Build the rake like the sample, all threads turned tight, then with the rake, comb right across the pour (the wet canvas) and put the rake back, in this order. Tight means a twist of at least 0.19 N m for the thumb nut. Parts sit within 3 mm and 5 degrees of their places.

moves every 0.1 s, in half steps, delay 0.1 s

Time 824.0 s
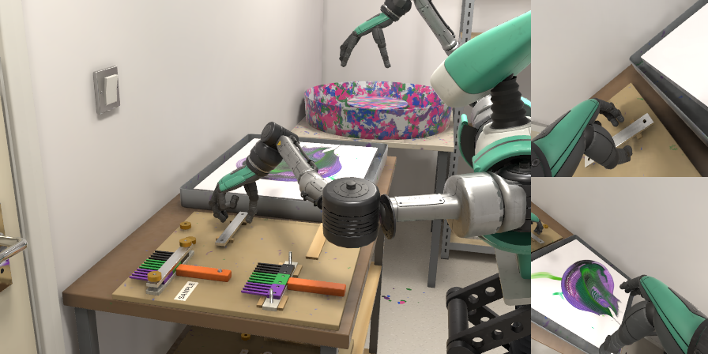C519 R569563669500600500404500527096t515488623i521606624m504606625r487607622l472604602e646578669 L483636575500600500596500473043t515483624i524424625m506425625r490460566l479461559e535598487

Lt500498500i500501500m500501500
Lt500494499i500503499m500503499r500500498l500500499
Lt500501500i499500500m500501500r500500499l500500501
Lt500496500i500502500m500502500l500500499
L500500500t500500501i500500501m500499501r500500501l500500501
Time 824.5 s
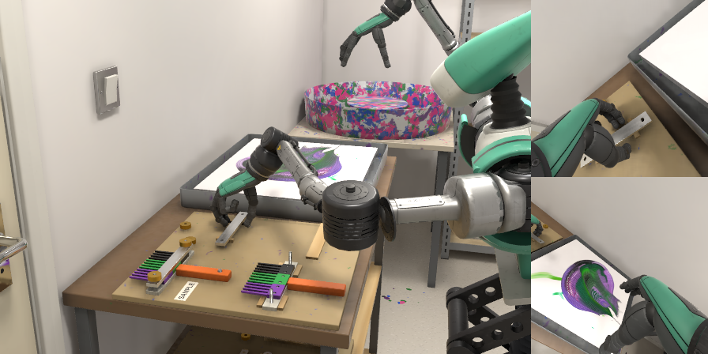C519 R569563669500600500404500527096t515488623i521606624m504606625r487607622l472604602e646578669 L483638575500600500596500473035t515478624i524428625m506429625r490460565l479461559e535600487

Lt500497500i500501500m500501500r500499500l500499500
Lt500497500i500504500m500505500r500500501l500500501
Lt500496500i500506500
Lt500496500m500505500
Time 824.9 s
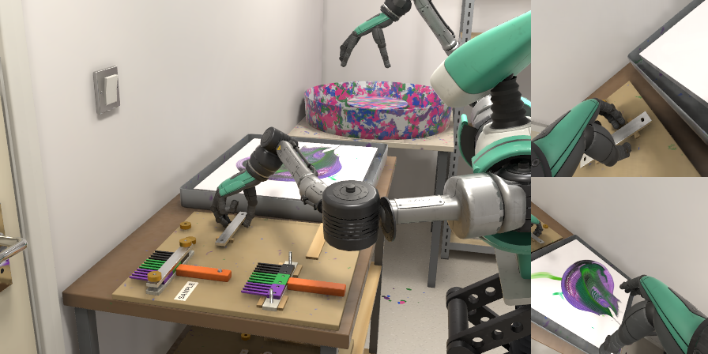C519 R569563669500600500404500527096t515488623i521606624m504606625r487607622l472604602e646578669 L483638575500600500596500473032t515477624i523429625m506430625r490460566l479461560e535600487

Lt500496500i500505500m500505500
Lt500496500i500506500m500505500
Li500506500m500505500
Lt500501500i500506500m500501500
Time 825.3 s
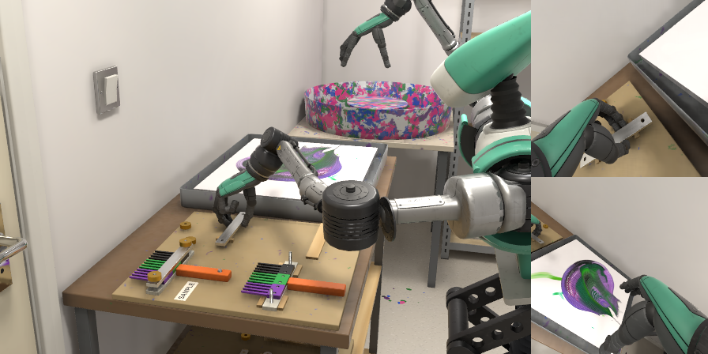C519 R569563669500600500404500527096t515488623i521606624m504606625r487607622l472604602e646578669 L483638575500600500596500473021t515472624i524436626m506437626r490460566l478461560e535600487

Lt500496499i500502499m500502499r500500499l500500499
Lt501487497i499504498m500505498r500500497l501500498
Lt502479494i499507497m499508496l501500497
L500488500t502480494i498509497m499509496r500500497
